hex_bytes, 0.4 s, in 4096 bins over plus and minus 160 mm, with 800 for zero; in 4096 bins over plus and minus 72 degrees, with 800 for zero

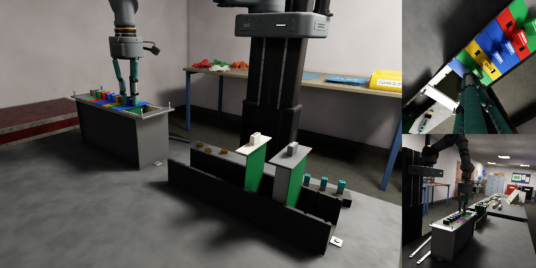R -230 207 839, 0 100 0, -79 0 61, 23. Base. Camera 408, 1 36 93, 100 -2 0

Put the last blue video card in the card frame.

7FE80775D800800800BAD800800800
